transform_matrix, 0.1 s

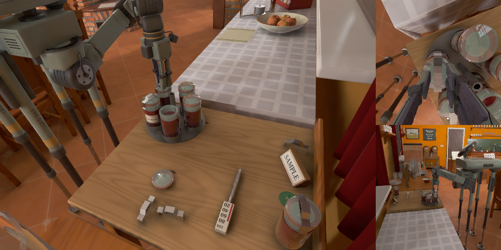R 519 101 138, 0 0 -100, 93 -37 0, 26. Base. Camera 888 -457 504, -34 67 -66, 91 40 -7
matrix: 0.368 0.930 0.004 0.519 0.930 -0.368 0.001 0.101 0.003 0.003 -1.000 0.138; gripper: 0.026
base: 0.000 0.000 0.000

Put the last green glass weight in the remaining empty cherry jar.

matrix: 0.368 0.930 0.004 0.519 0.930 -0.368 0.002 0.101 0.004 0.003 -1.000 0.141
